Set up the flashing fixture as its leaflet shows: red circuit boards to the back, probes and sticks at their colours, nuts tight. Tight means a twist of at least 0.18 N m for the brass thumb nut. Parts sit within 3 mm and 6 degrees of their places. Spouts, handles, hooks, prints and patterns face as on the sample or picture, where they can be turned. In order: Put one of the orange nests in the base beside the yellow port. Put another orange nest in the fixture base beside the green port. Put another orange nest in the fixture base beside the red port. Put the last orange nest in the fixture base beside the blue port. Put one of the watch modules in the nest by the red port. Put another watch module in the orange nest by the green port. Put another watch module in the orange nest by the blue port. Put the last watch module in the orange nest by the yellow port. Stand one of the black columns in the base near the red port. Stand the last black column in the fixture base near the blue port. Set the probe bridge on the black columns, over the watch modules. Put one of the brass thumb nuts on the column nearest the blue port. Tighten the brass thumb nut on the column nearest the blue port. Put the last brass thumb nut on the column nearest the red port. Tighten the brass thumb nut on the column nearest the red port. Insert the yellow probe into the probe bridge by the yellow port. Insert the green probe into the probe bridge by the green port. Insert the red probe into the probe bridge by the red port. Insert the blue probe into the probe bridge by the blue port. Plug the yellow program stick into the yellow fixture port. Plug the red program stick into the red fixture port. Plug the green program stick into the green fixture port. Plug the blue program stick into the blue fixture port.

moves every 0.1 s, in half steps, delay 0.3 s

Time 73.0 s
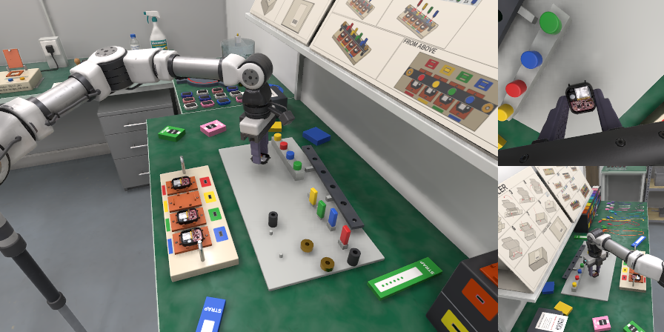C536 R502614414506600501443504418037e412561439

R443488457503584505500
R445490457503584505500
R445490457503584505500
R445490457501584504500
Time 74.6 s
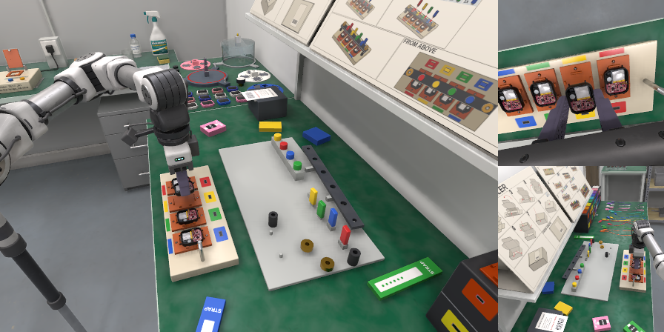C536 R459613381500600500470500595037e398568445

hold
hold
hold
R500506500
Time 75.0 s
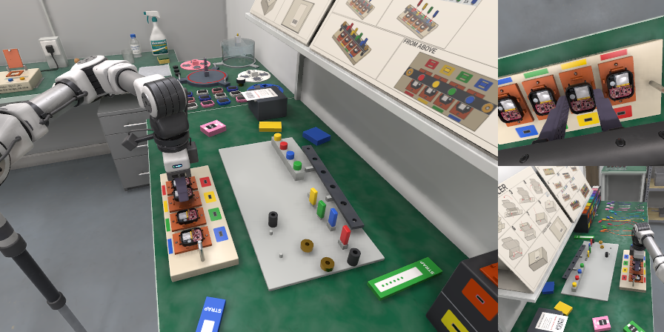C536 R459615381499600500471500596037e398569445

R498514500498500498500
R498514500
R500510500
R500510498
R500510498
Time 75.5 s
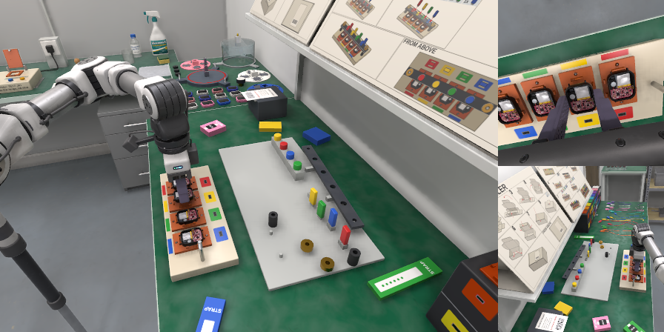C536 R459617381500600499471501596037e397570446

hold
hold
hold
hold
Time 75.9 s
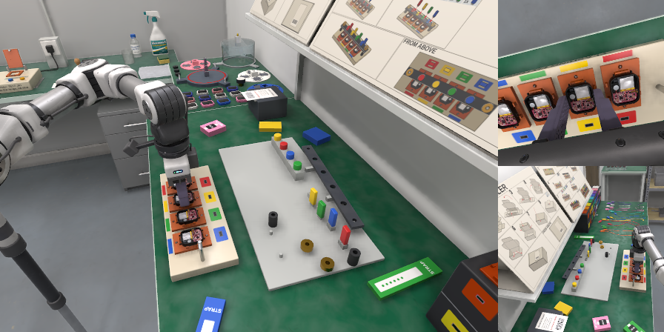C536 R459618381500600499471501596037e397571446

R500502500500500500510
R500502500500500500505
hold
hold
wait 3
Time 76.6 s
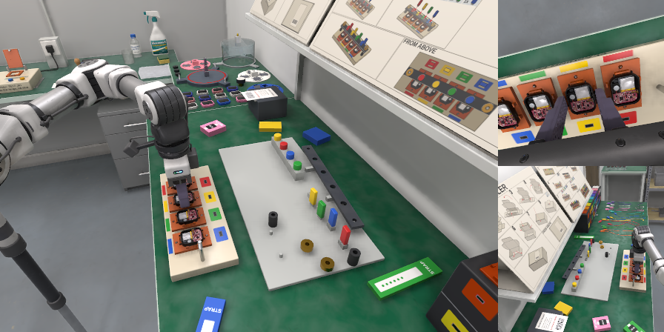C536 R459619381500600499471501596042e397571446

R500498500
R500492500
R500480500
R506470499
R517462495
R535466488500500500489
R554476481
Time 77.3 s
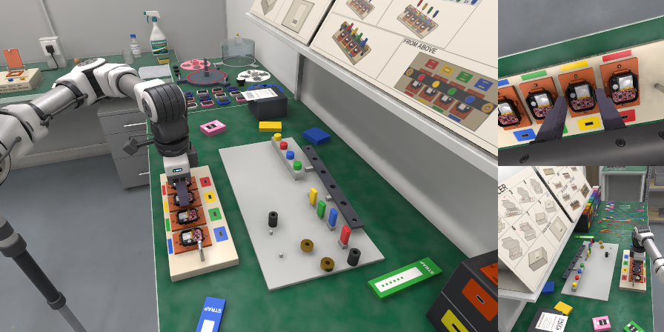C536 R459616381500600499471501596042e398569445

R576488475
R595496471
R608504465
R612508464
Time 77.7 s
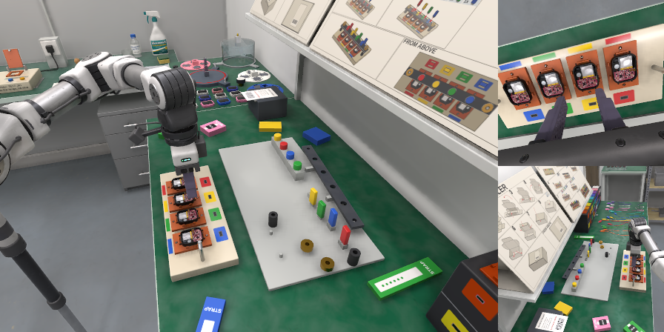C536 R468609378500600499471501596037e409565441

R608510467
R595512471
R575514477
R554516483
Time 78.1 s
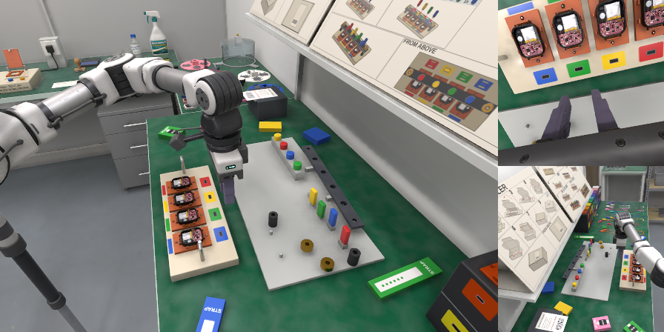C536 R491610371500600499471501596031e428564429

R532512490
R513506496
hold
hold
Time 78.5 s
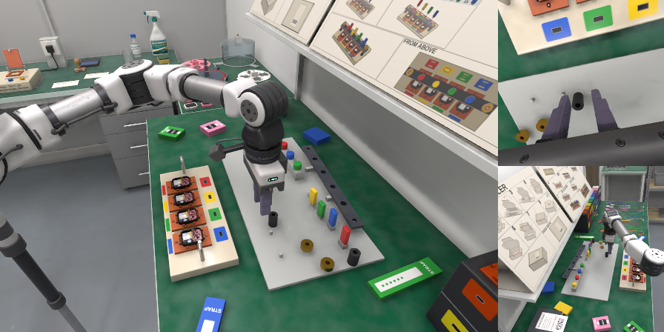C536 R506613366500600499471501596031e436565421

hold
R508500499502498500500
R517504497
R517518497502500500500
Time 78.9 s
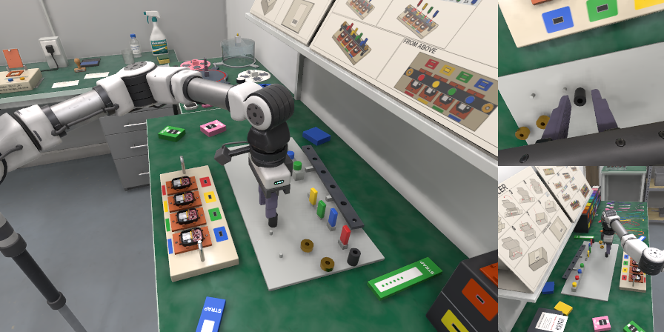C536 R507613366500600499471501596031e436565421

R510532500
R504536501
R502532500
R500518500
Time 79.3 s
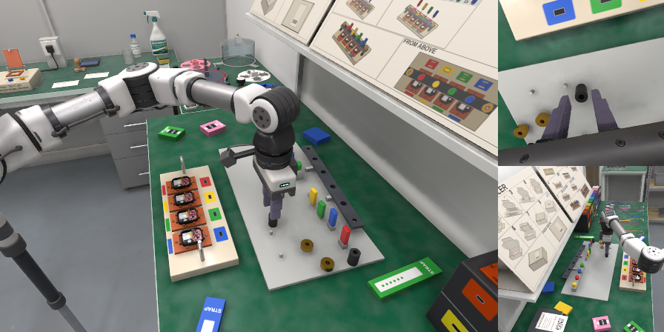C536 R510616365500600500471500596031e439567419

R500506500
hold
R500500500500500500485
hold
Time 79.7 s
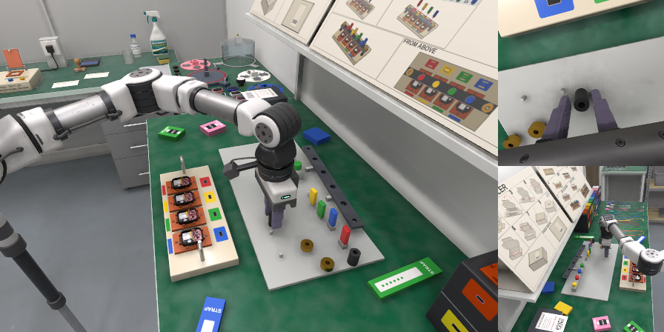C536 R510621366500600500471500596031e439569419

hold
hold
hold
hold
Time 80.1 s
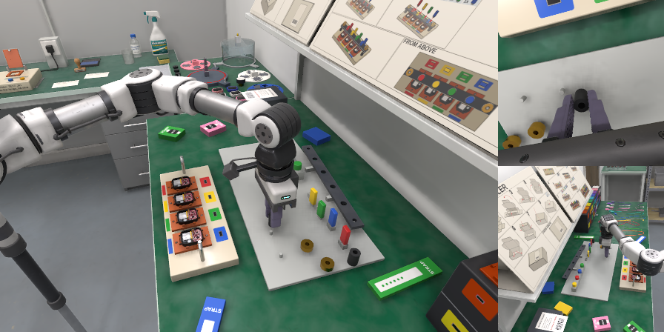C536 R510621366500600500471500596018e439569419

R498488502
R495474503
R483462513
R469456525
R447456543
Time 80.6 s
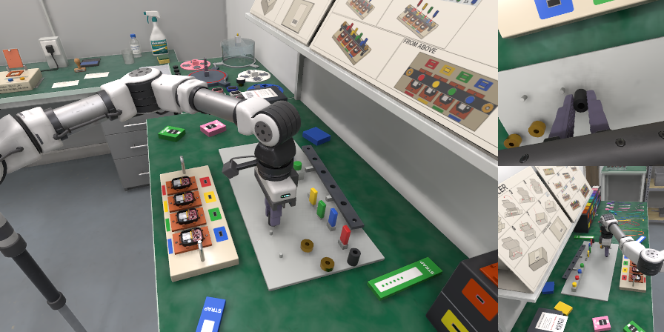C536 R509619366500600500471500596018e438567419

R428458558e435488557
R417462566
R412466569500502502500
R410468571e398462555
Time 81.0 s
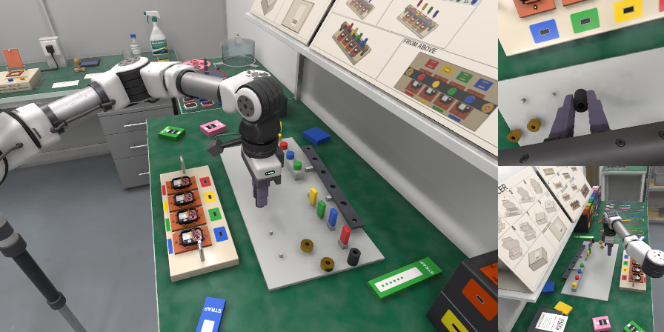C536 R499609375501600501471500596018e428563428

R407468572e391462549
R407470572e390480543
R409474573e386478534
R414480568e386466522
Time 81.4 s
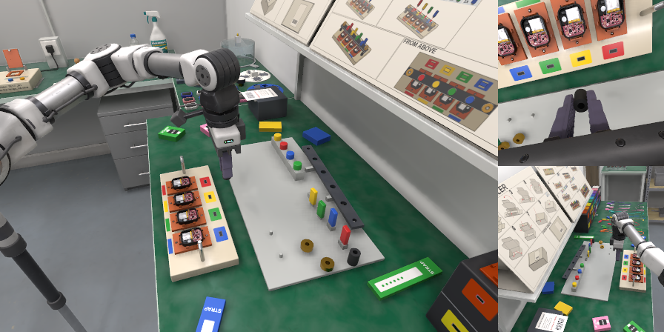C536 R479602390501600501472500596018e407558440

R422486561e397480516
R438500548498502502500e423504512
R457516535
R476526520500500502500
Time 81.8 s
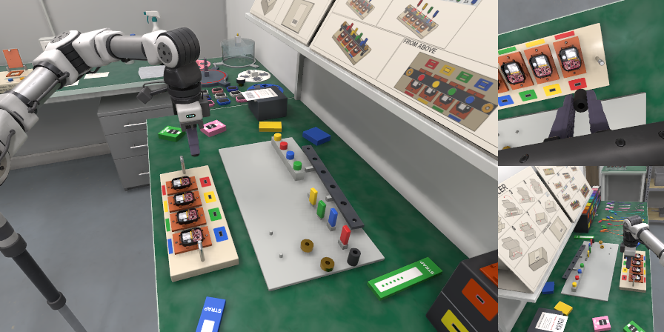C536 R461597404501600501472500596018e383553446

R488528510
R495518503
hold
hold
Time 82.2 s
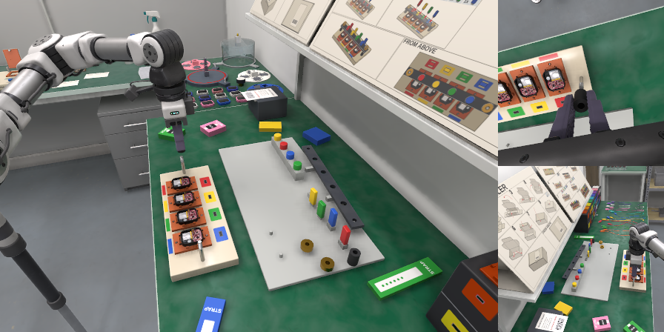C536 R454602409500600500472500596018e375557448

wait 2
R500506500
R498512498500500498500
R498512498
R500510500
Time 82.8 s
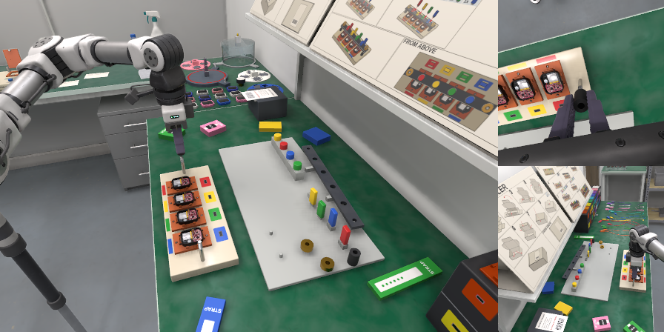C536 R454603409499600500472500596018e375557448

R500512500
R500516500
R500520500
R500526500
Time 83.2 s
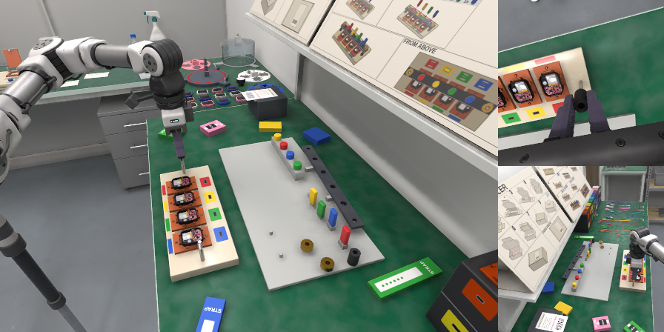C536 R454606409500600500472500596018e374559448

R500530500
R500534500
R500534500
R498534500
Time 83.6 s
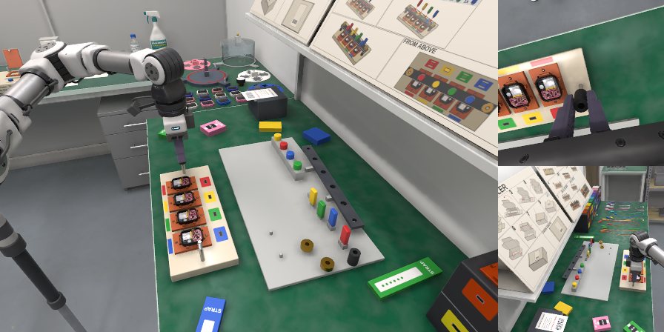C536 R454611409500600500472500596018e374562449

R500524500
R500512500
hold
hold
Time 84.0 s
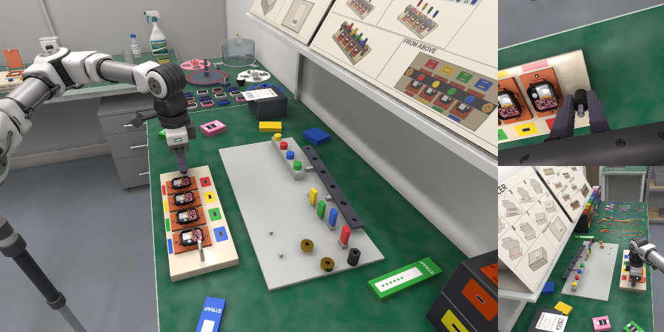C536 R454618409500600500472500596018e374565449

R500500500500500500507
hold
hold
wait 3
R500494500
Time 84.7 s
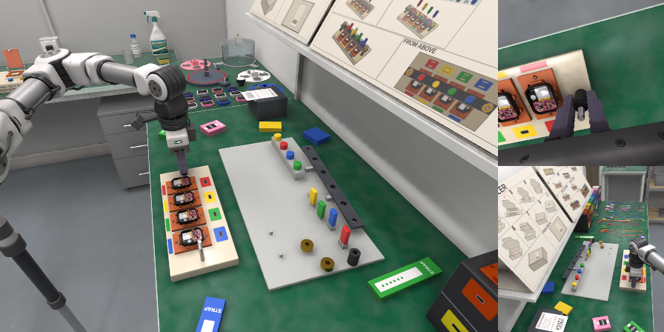C536 R454618409500600500472500596025e374565449

R500482500
R502474500
R504474501500502500500
R510476502
R518480503500502500500
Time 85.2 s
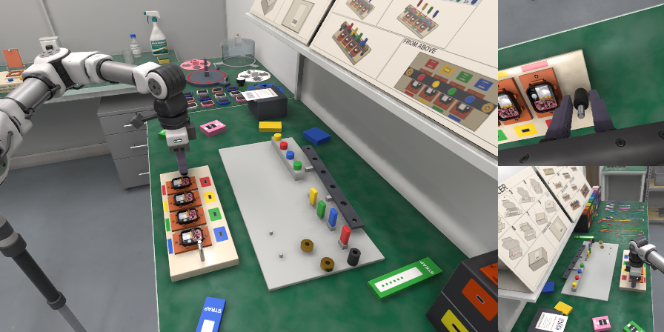C536 R454616409501600500472500596025e374563449

R531484498
R545486490500502498500
R562488475501500494500
R577490457503498492500
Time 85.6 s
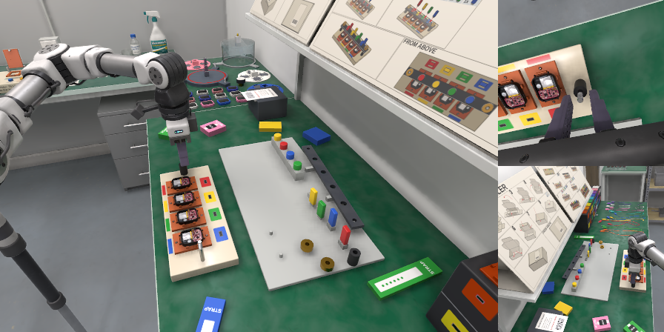C536 R457611409500600500474500596025e378561448

R586494441503494492505
R590498429504492491500
R591498423506492489500
R592500421506490489500
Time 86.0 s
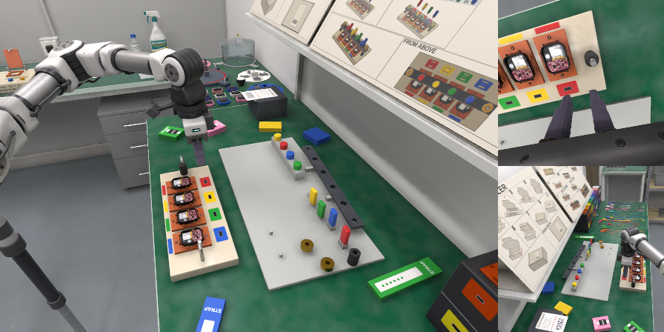C536 R471608402504600501473500596025e394559445

R592502419504490489500
R590500419504490489500
R588500419504490489500
R588502419504490489500
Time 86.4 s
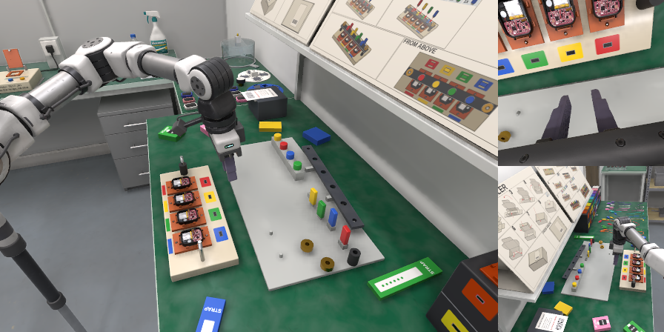C536 R491608386511599506466498594030e416556435

R590504419504490489500
R590504419504490489500
R590504419504490487500
R590504419504490487500
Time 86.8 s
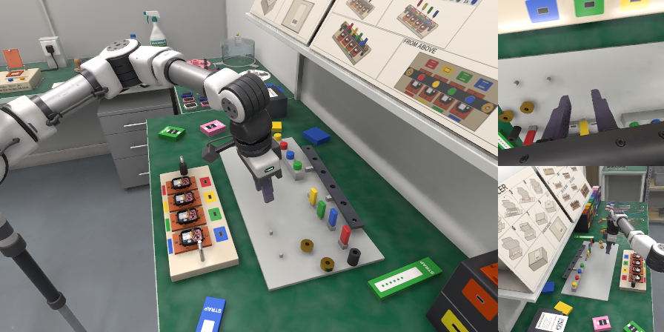C536 R511609368517598510459498591030e436555419

R585506424504490489500
R577510435502492490500
R562512450502494490500
R547512468501496492500
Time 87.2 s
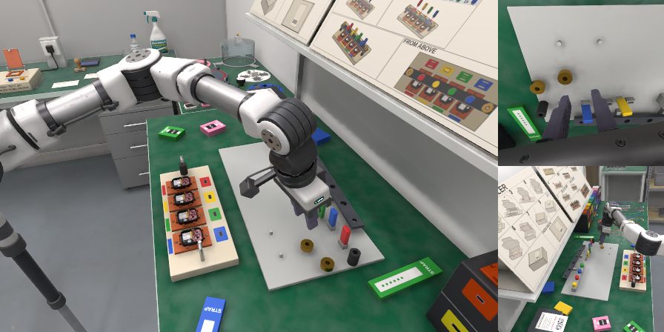C536 R530610350524596515452499588030e450556398

R530510483
hold
hold
R500500500
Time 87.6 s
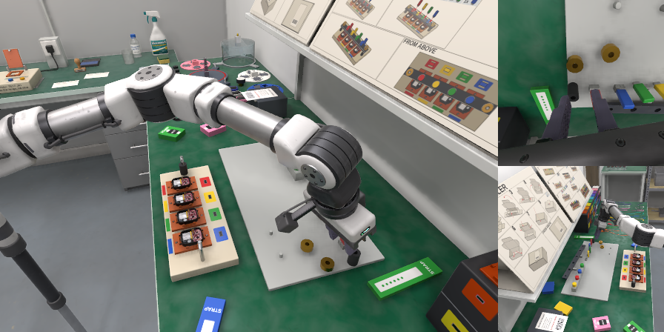C536 R542612341528594517448500585030e456558386

R500500500
R500496498502498500500
R503486494504498501500
R505488493
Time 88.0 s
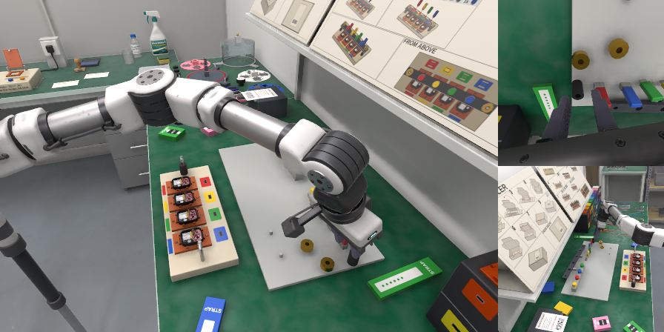C536 R543613340529594517448500585030e456559386

R507502495500500498500
R510522502
R513538506
R513542508
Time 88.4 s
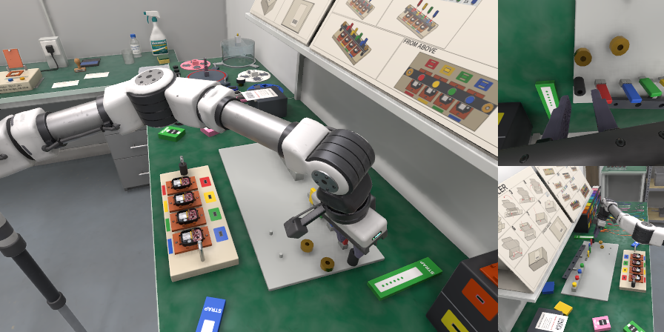C536 R544611339528594519447499585030e456558383

R511538506
R507526505
hold
hold
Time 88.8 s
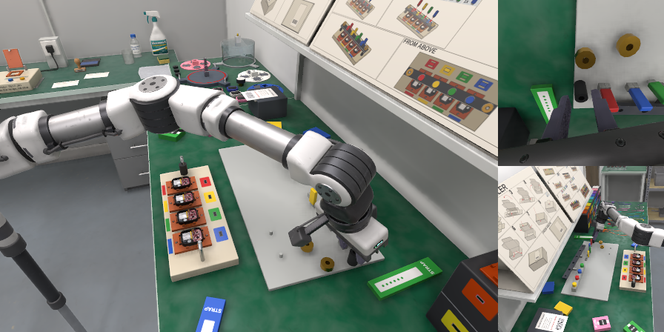C536 R546618340529594519447499585030e457562383

hold
R500500500498498500485
hold
R500500500500500500500
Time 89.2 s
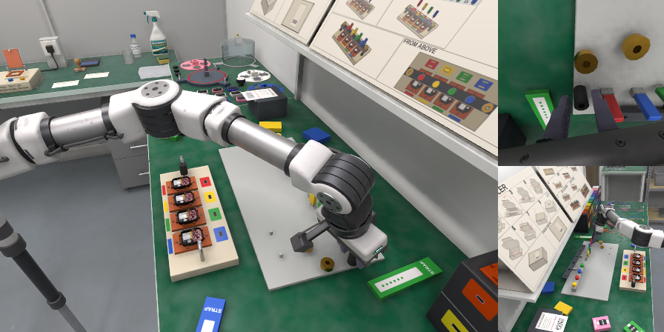C536 R547621341529594519447499585030e457563383

hold
hold
hold
hold
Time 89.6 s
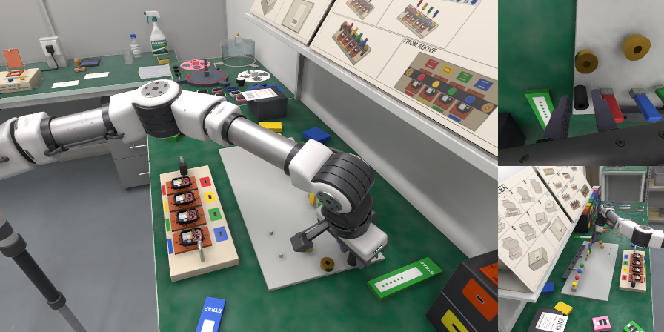C536 R547621341529594518447500585018e457563383

hold
R500488500
R496476497
R485466493
R469464490
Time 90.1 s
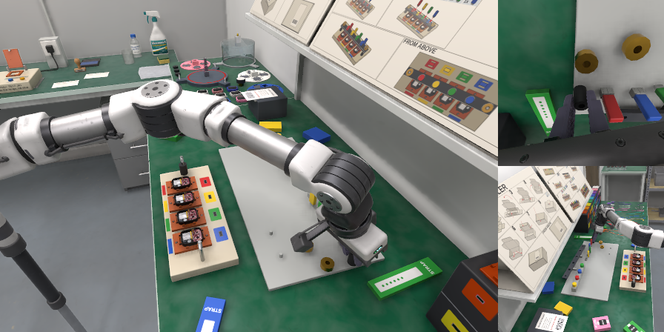C536 R547620341529594518447500585018e457563383

R447462490500502500500
R424462492
R401462498
R384462499
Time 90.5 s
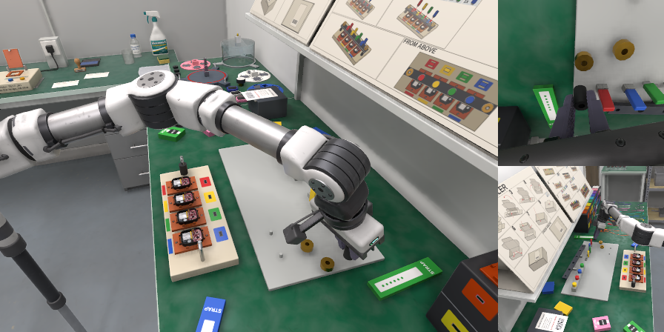C536 R540612339529594518447500585018e455557387

R377464504500502502500e458468565
R377466504
R377468506
R377470506
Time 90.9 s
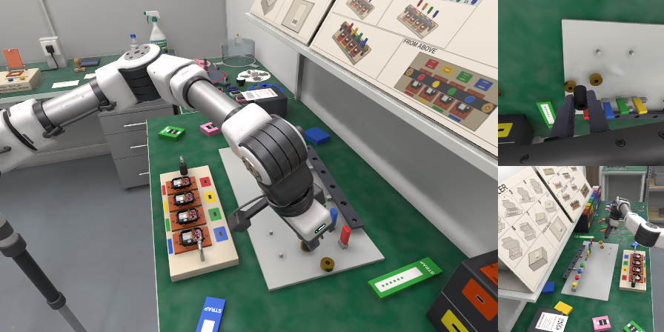C536 R517604339530594518448500586018e447549401

R381474507499500504500
R389482506
R410496504500502502500
R435512502
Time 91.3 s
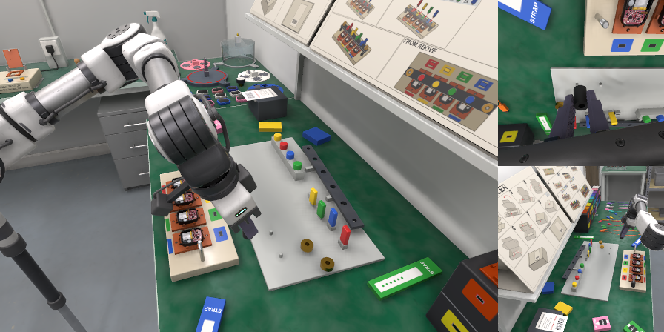C536 R491597340530594518449500586018e437542411

R461524501
R480528500
R492520501
hold
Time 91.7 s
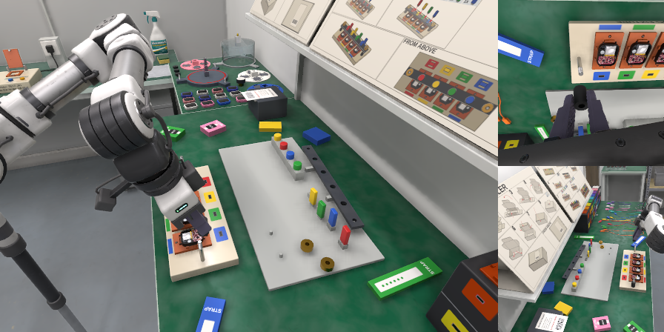C536 R476599341530594518450500586018e432541416

hold
hold
R500506500
R500514500
R500514500
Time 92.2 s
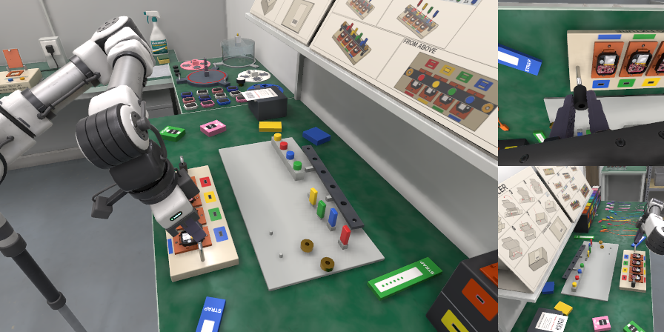C536 R475602341529594518450500586018e432542416

R500510500
R500512500
R500516500
R500520500
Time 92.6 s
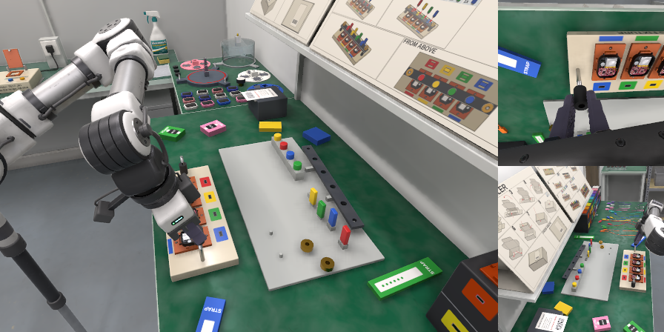C536 R475604341529594518449500586018e433543416

R500524500
R498530500
R498534500
R500536500
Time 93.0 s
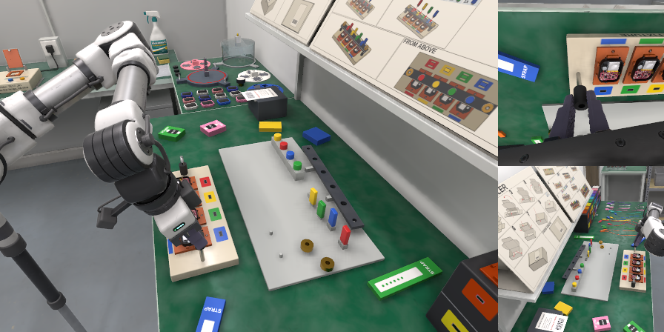C536 R475608341529594518450500586018e434545417

R500536500
R500524500
R500510500
hold
